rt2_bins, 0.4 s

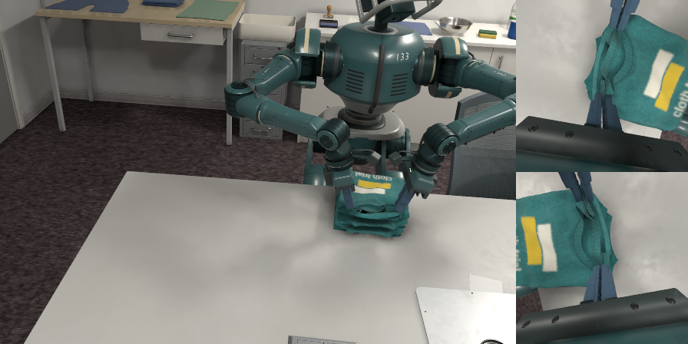R 481 -71 814, -8 30 -95, 100 5 -7, 2. L 474 56 813, -4 -29 -96, -100 -3 5, 5. Base. Camera 1613 -212 1559, -86 -7 -51, -11 99 3

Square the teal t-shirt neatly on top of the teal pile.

0 128 128 128 128 128 128 247 126 128 128 129 124 128 214 128 128 128
